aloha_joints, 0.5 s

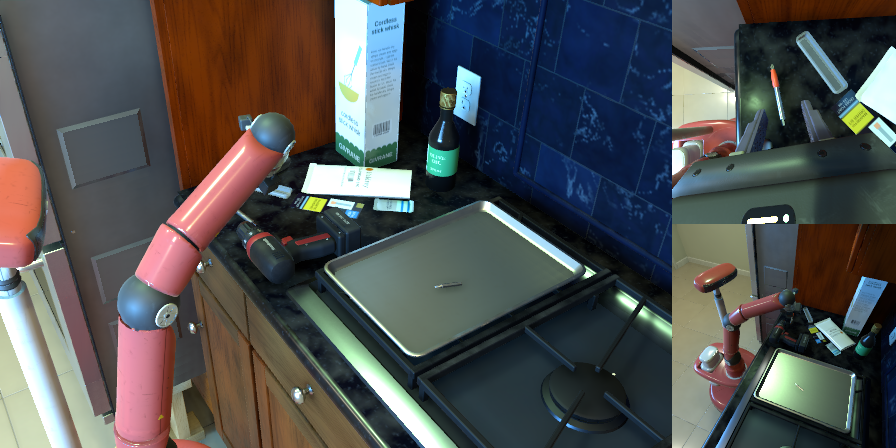R joints 9 4 25 59 31 104 -74, 411 201 992, 2 55 -83, 98 14 11, 48. Torso joints 176. Camera -78 -892 1770, 43 68 -59, 84 -54 -1
[0.163, 0.078, 0.435, 1.023, 0.540, 1.817, -1.284, 0.44, 0.176]

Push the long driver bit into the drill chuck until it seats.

[0.113, 0.072, 0.462, 1.185, 0.494, 1.758, -1.252, 0.24, 0.176]
